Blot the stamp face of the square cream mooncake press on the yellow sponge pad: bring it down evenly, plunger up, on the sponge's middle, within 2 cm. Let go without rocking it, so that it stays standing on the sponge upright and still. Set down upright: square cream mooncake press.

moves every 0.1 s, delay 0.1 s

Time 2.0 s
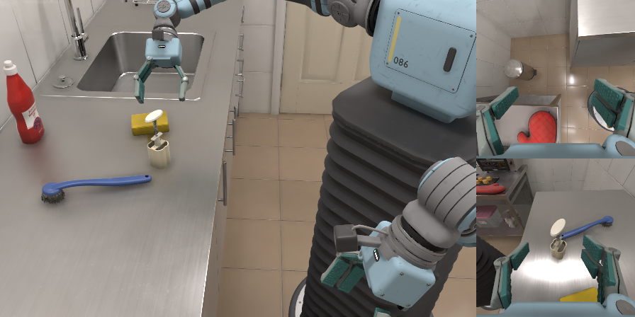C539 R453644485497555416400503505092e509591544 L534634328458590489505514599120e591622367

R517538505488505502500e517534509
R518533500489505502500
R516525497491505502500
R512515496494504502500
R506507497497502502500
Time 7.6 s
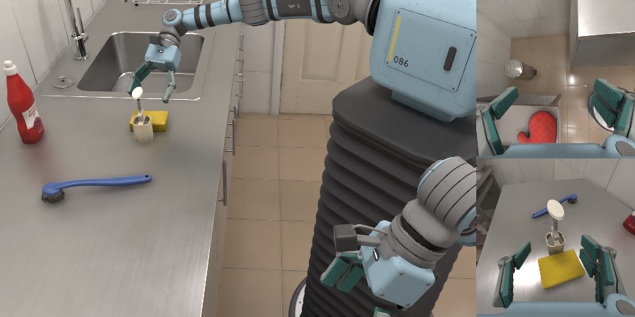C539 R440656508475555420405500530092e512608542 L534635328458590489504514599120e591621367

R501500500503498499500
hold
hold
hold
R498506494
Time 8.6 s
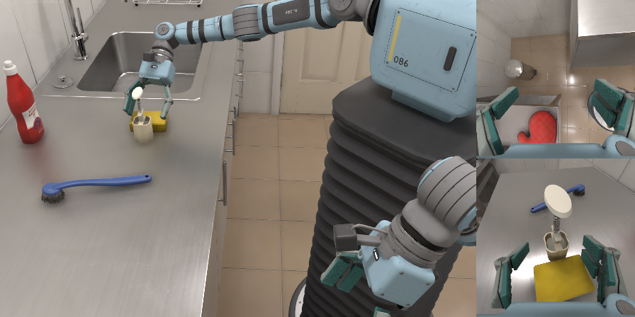C539 R437665499479559422404501527092e507616532 L534635328458590489504514599120e591621367

R495513487
R498507493
R499503497
R500501500500500500500
R500500500
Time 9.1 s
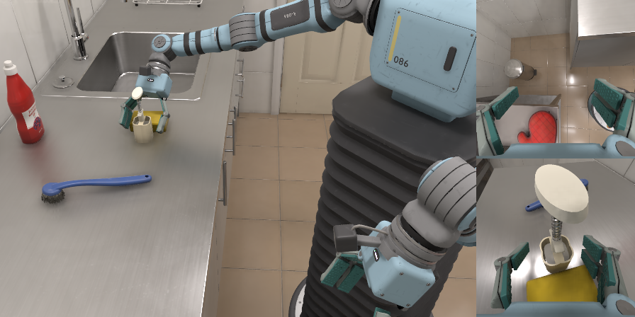C539 R436671494478560423404500527092e505619526 L534635328458590489505514599120e591621367

hold
R500500500500500500460
R500500500500500500460
R500499500500500500460
R500500500500500500460
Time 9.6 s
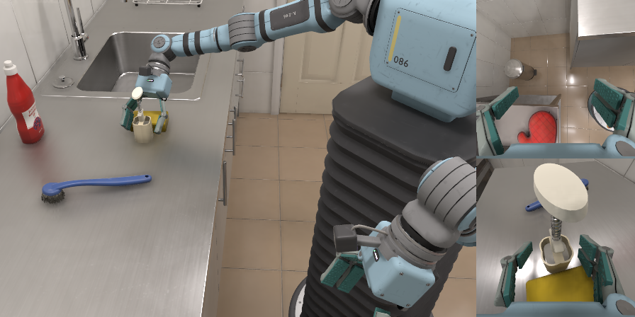C539 R436671494478560423404500527073e504619525 L534635328458590489505514599120e591621367

R500500500500500500460
R500500500500500500460
R500499500500500500490
R500496500500500500490
R500491501500500500490
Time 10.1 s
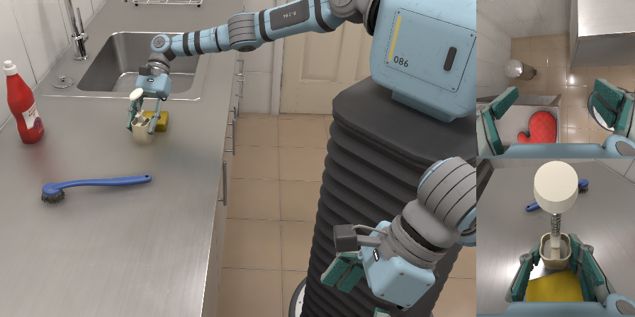C539 R436670494478560423404500527044e504619525 L534635328458590489505514599120e591621367

R500480502
R501470503500501500500
R503468512500502500500
R505472522499504500500
R504482528499505500500
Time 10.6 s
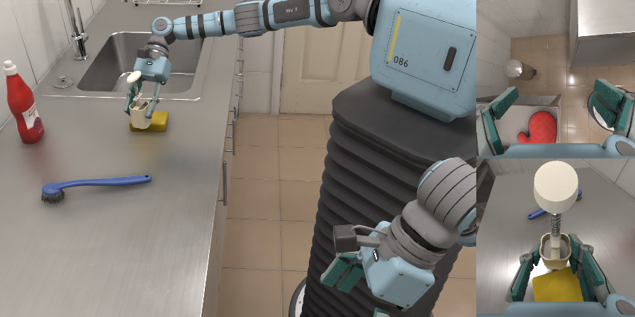C539 R436658498476561425405500530044e508614535 L534635328458590489505514599120e591621367

R504494529499505500500
R502502522499504500500
R501505513500503500500
R501504505
hold
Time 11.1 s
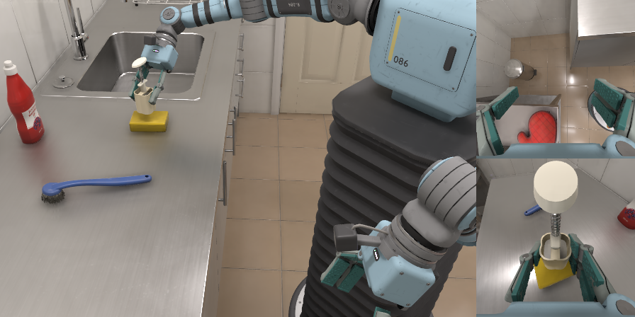C539 R437656509470560426407500538044e512606543 L534635328458590489505514599120e591621367

hold
hold
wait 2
R500505502
R501510503
R501512503499500501500
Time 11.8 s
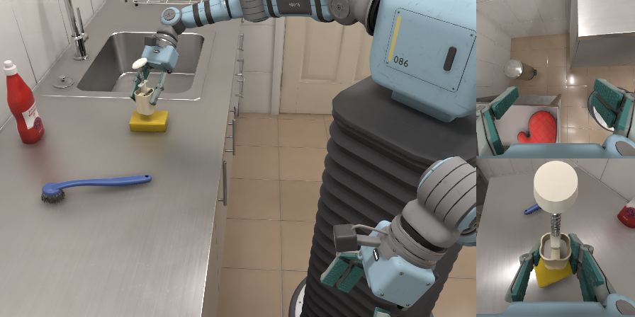C539 R437658509470560426407500537044e512607543 L534635328458590489505514599120e591621367

R501512502
R500510501
R500507500
R500504500
R500502501
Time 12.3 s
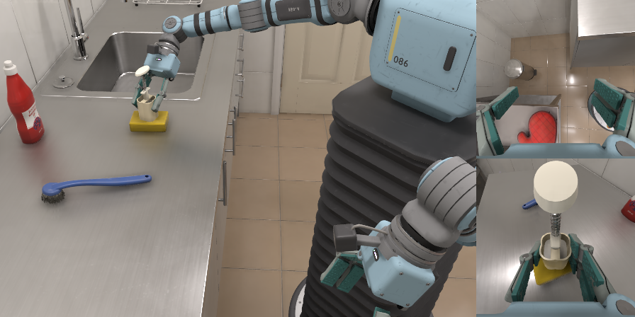C539 R438663510470559425407500537044e511612540 L534635328458590489505514599120e591621367

R500502500
hold
hold
hold
R500502500500500499540
R500502500500500499540
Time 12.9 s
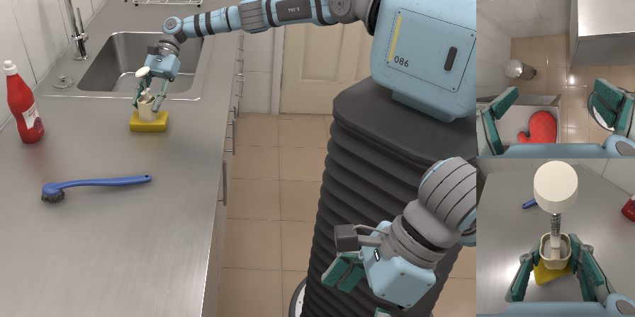C539 R438664510470559425407499537044e511613539 L534635328458590489505514599120e591621367

R500501500500500500540
R500500500500500500540
hold
hold
R501498503
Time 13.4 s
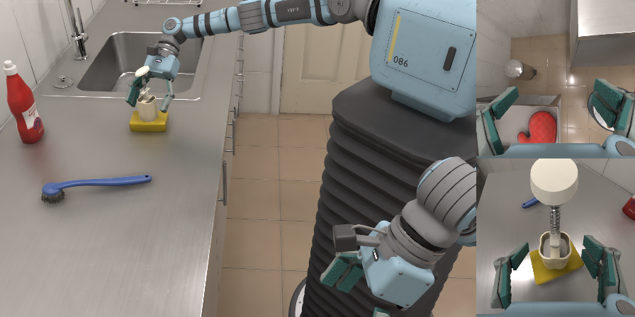C539 R438664510470559425407500537092e511613539 L534635328458590489505514599120e591621367

R503495508
R507491518
R512486529
R516482537
R518479540
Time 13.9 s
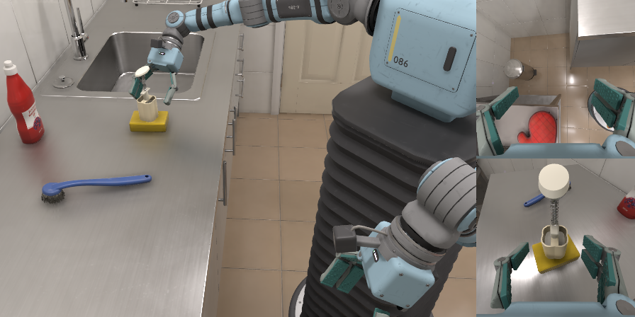C539 R440661517470559425407500538092e512608543 L534635328458590489505514599120e591621367

R516481534
R511487523
R507493512
hold
R501499500
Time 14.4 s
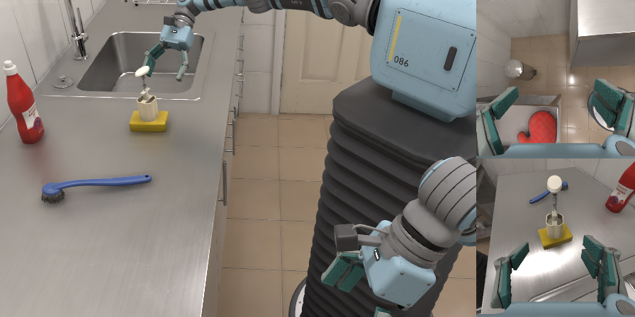C539 R447653533470559425407500538092e514601547 L534635328458590489505514599120e591621367

hold
hold
hold
hold
hold
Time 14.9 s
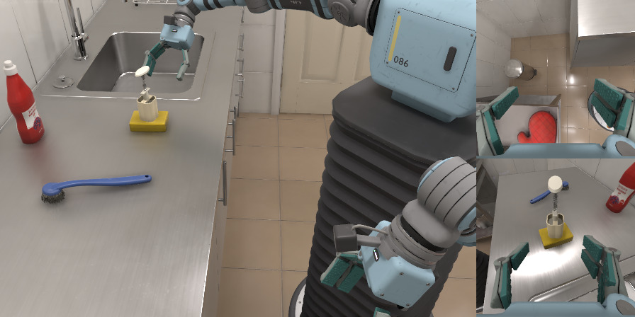C539 R447652533470559425407500537092e513601547 L534635328458590489505514599120e591621367

hold
hold
hold
hold
hold
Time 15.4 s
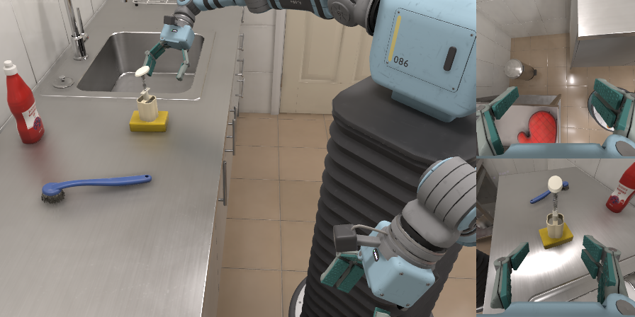C539 R447652533470559425407500537092e513601547 L534635328458590489505514599120e591621367

done
